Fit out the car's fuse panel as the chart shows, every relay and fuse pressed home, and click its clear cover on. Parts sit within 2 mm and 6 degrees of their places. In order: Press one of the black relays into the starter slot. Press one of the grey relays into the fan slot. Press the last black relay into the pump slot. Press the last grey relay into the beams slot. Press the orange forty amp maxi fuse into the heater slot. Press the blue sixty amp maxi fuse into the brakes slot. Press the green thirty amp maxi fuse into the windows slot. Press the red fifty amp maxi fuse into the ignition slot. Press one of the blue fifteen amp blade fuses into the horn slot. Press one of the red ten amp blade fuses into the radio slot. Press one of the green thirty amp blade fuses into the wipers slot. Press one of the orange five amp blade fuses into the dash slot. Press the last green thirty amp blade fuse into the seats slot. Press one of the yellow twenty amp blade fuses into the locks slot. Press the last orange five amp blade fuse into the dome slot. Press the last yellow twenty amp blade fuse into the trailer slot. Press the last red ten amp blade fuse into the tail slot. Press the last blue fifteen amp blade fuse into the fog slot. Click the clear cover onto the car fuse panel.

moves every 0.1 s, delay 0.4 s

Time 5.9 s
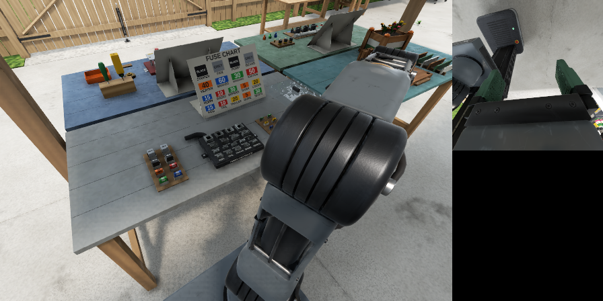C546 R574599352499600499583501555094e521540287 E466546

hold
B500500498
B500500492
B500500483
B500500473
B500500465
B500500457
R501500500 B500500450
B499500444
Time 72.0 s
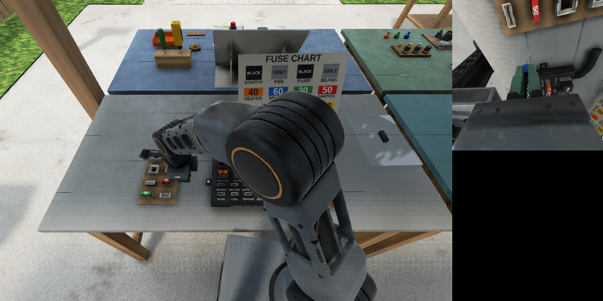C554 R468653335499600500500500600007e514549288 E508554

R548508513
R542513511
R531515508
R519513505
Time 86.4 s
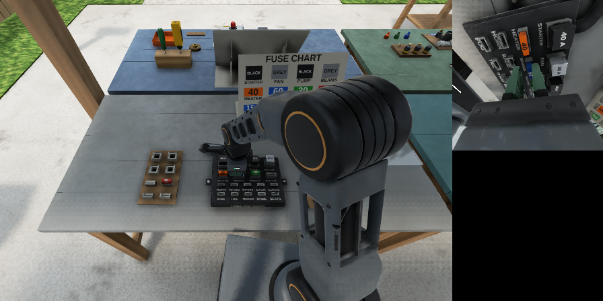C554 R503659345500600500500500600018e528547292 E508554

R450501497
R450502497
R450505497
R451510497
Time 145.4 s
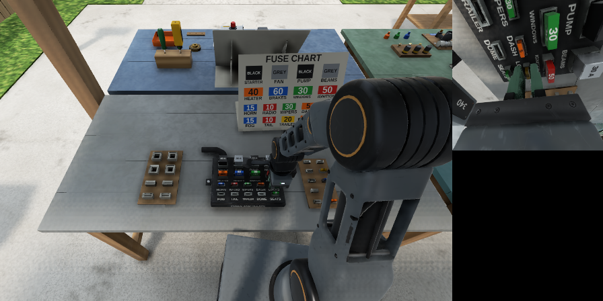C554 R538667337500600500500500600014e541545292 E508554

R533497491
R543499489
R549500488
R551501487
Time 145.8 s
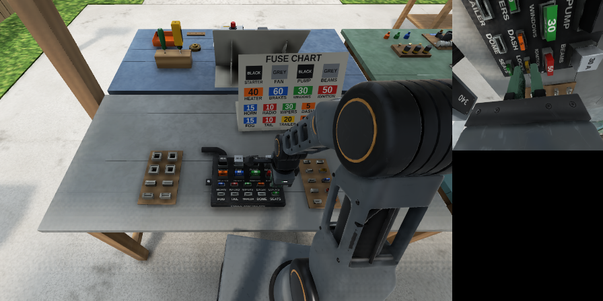C554 R540664337500600500500500600014e542544289 E508554

R551503487
R550508487
R549512488
R542513490
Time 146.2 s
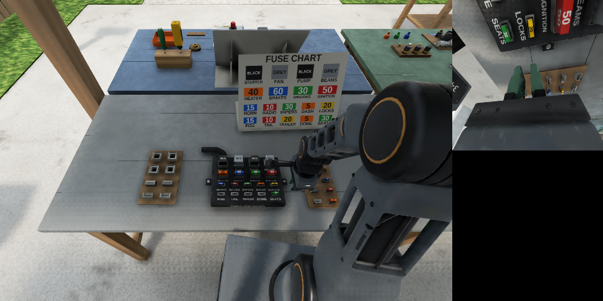C554 R554663333500600500500500600014e548543286 E508554

R532511492
R519508495
R508505498
R502502500
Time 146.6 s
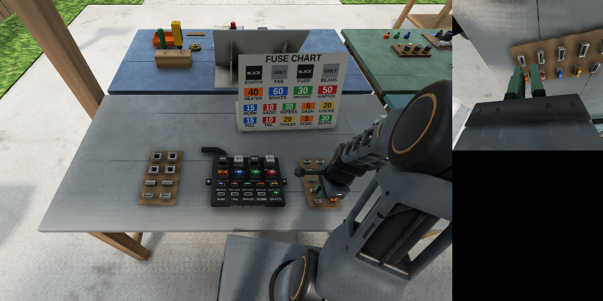C554 R577666327499600500500500600014e557544286 E508554

hold
hold
hold
hold
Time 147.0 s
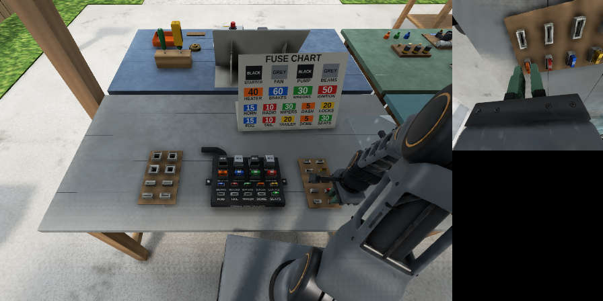C554 R586669324499600500500500600014e563546288 E508554

R500504500
R500508501
R501510501
R500508500
R500505500
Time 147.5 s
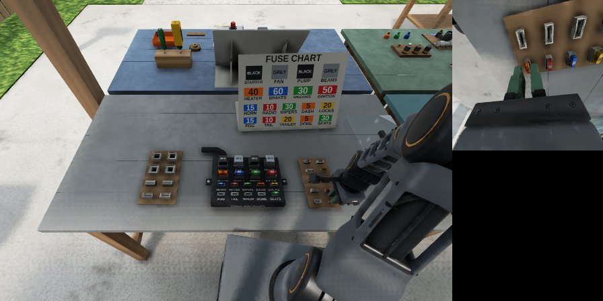C554 R586670325500600500500500600014e563546289 E508554

hold
R500501500
R500500499500500500486
hold
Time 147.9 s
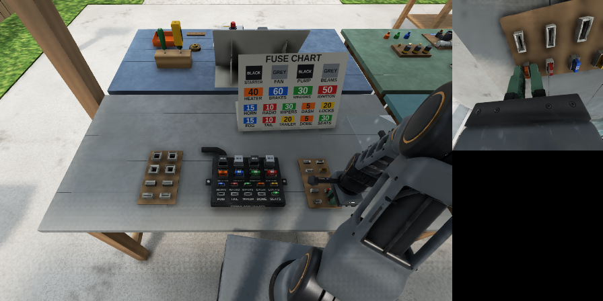C554 R586673325500600500500500600014e565548291 E508554

R500500500
hold
hold
hold
hold
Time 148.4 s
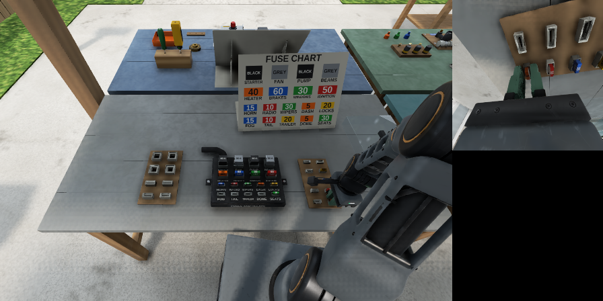C554 R586674325500600500500500600014e565549292 E508554

hold
R500495500
R499489500
R495481500
R489476501
R477475502
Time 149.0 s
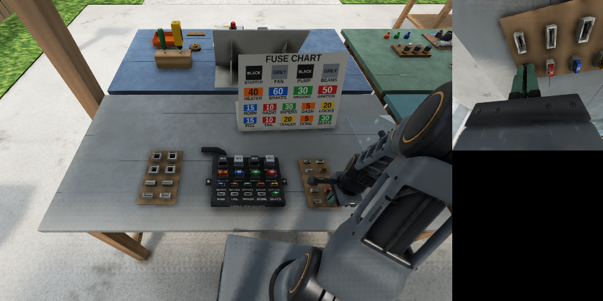C554 R586674325500600500500500600004e565549292 E508554

R466479502
R457486502
R452493503
R449498504
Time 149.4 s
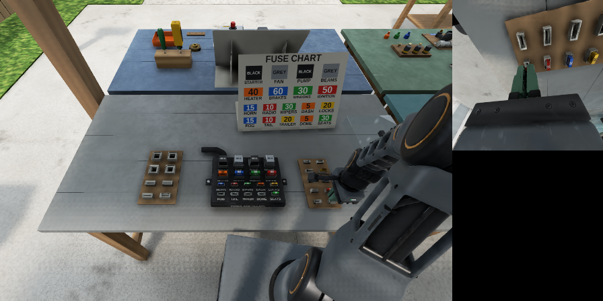C554 R584667325500600500500500600004e560545286 E508554

R449500504
R449501503
R449501503
R450503503
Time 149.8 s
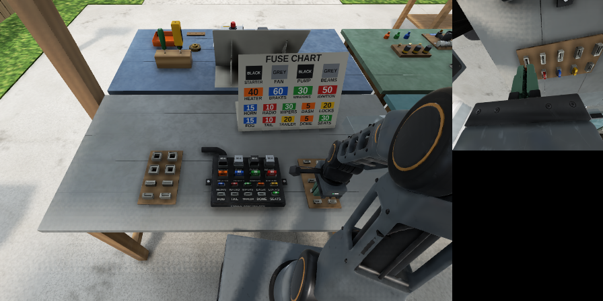C554 R567660326501600500500500600004e550541280 E508554

R451506503
R458508503
R468508502
R482506502
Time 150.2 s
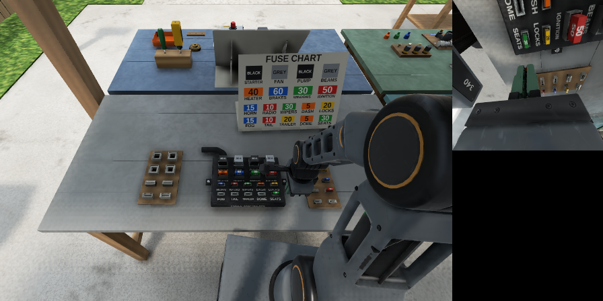C554 R546660327501600500500500600004e544540279 E508554

R492504501500500501500
R497501501
R499500500
hold
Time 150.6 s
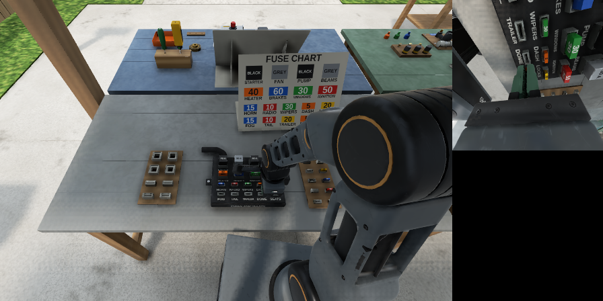C554 R529663328501600500500500600004e538542283 E508554

hold
hold
R500502500
R500505500
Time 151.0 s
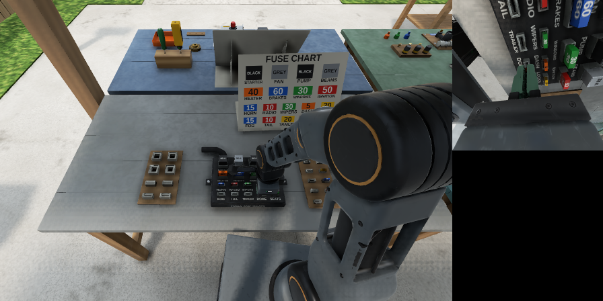C554 R527664328500600500500500600004e537542284 E508554

R500507500
R500508500
R500511500
R500514500
R500516500
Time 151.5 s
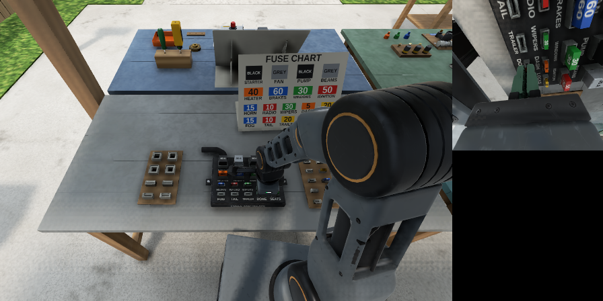C554 R527665328500600500500500600004e537542285 E508554

R500518499
hold
R500513500
R500505500
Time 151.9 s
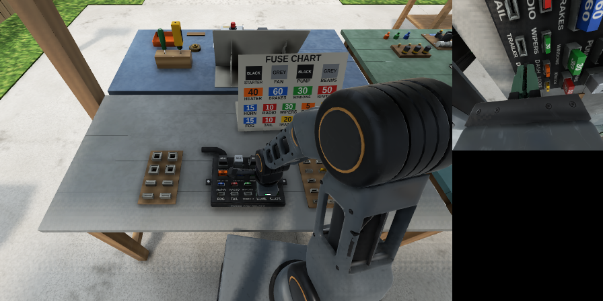C554 R527668329500600500500500600004e536544289 E508554

R500498500
R500497500
hold
hold
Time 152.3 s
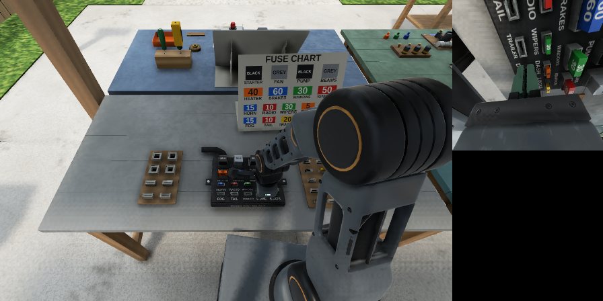C554 R527668329500600500500500600004e536544289 E508554

R500496500500500500510
hold
hold
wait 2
R500501500
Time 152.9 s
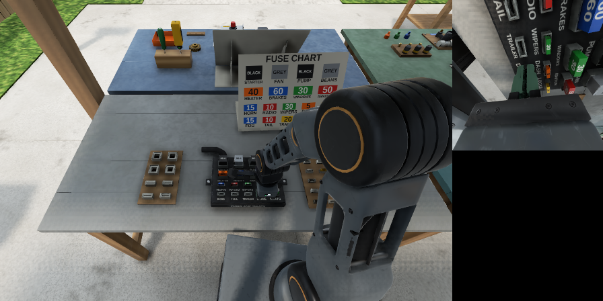C554 R527668328500600500500500600004e536544288 E508554

R500499500
R500496500
R502492501
R506490502
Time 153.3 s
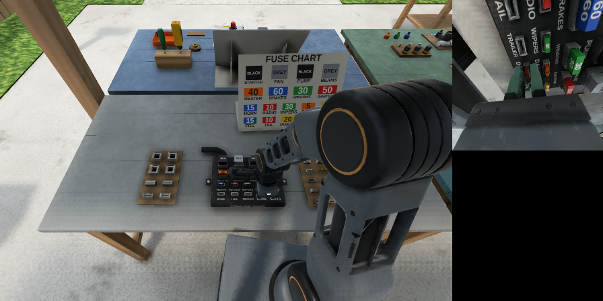C554 R527667328500600500500500600014e536543287 E508554

R516492506
R528496512
R539499518
R546500520
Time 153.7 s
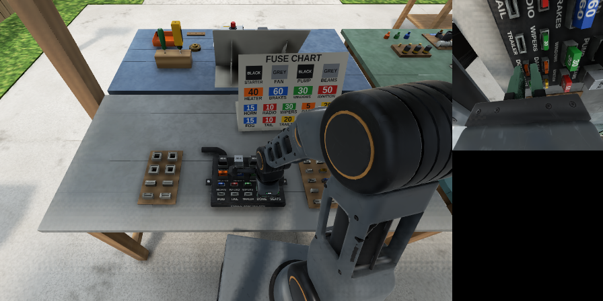C554 R527665329500600500500500600014e537543286 E508554

R550500522
R552500522
R552501523
R552502523
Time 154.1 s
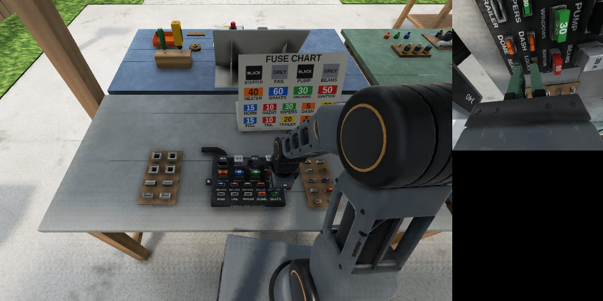C554 R540663334500600500500500600014e541543286 E508554

R552506522
R551511522
R545513520
R537513516
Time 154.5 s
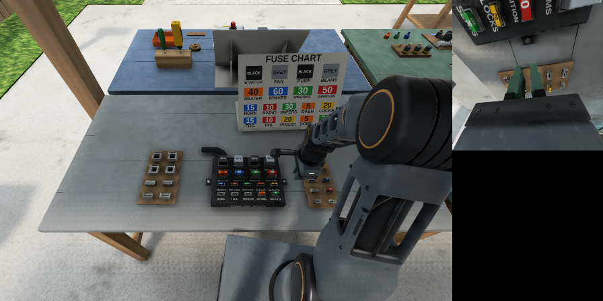C554 R561663344499600500500500600014e549546292 E508554

R525510511
R513506506
R505503503
hold
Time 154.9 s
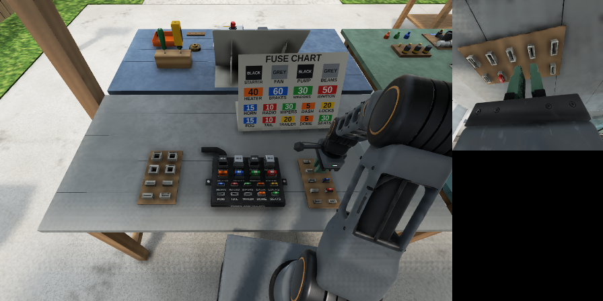C554 R581667352499600500500500600014e559552300 E508554

hold
hold
hold
hold
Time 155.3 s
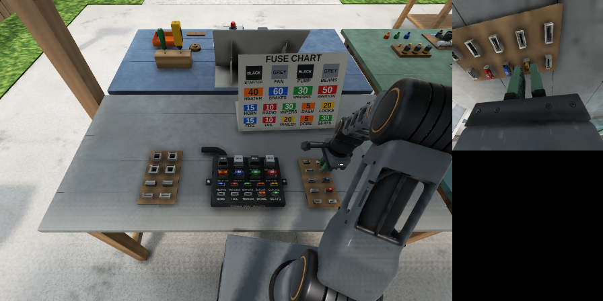C554 R587670355499600500500500600014e564556304 E508554

R500504500
R500508500
R500509500
R500507500
R500505500
R500503500
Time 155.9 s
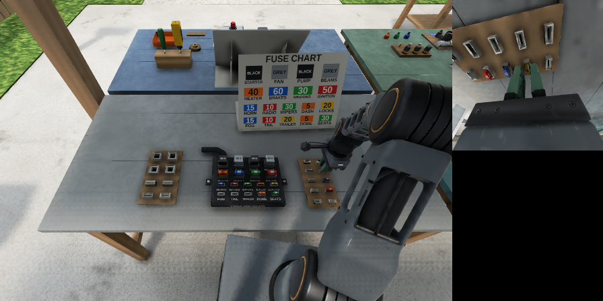C554 R586671355500600500500500600014e564556304 E508554

hold
hold
R500500500500500499486
hold
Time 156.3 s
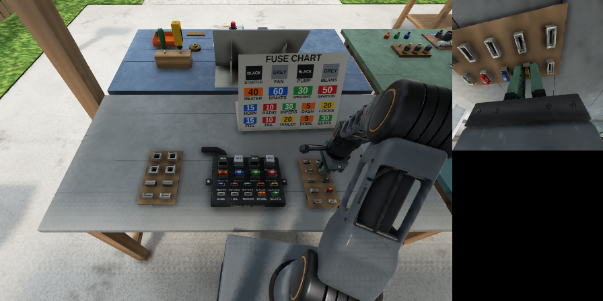C554 R586674355500600500500500600014e565558306 E508554

R500500500500500500500
hold
R500500500
hold
hold
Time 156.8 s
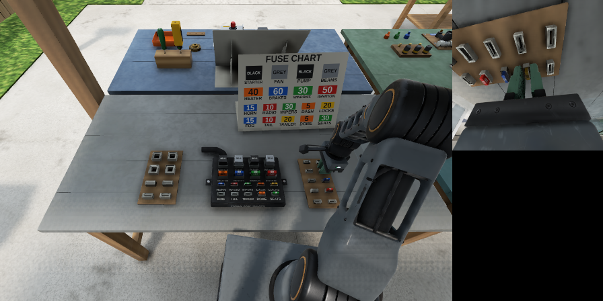C554 R586674355500600500500500600014e564558306 E508554

hold
hold
hold
R500495500
